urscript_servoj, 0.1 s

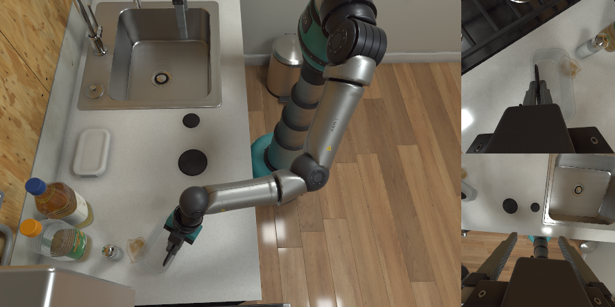R joints 123 4 -97 70 -57 97 -114, 396 63 421, 0 0 -100, 0 -100 0, 80. L joints 21 50 -6 73 36 -74 52, 451 529 80, 33 27 -90, 84 -51 15, 7. Torso joints 414. Camera 323 687 984, -4 -43 -90, -100 4 2
servoj([2.1469, 0.0646, -1.6969, 1.2243, -1.0015, 1.6886, -1.9849]) # right
rq_move(0) # right
servoj([0.3656, 0.8803, -0.1073, 1.2723, 0.6328, -1.2836, 0.9155]) # left
rq_move(234) # left
set_torso([0.414])

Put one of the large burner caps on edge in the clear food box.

servoj([2.1460, 0.0619, -1.6974, 1.2198, -1.0017, 1.6896, -1.9867]) # right
servoj([0.3691, 0.8755, -0.1098, 1.2602, 0.6309, -1.2755, 0.9109]) # left
rq_move(255) # left
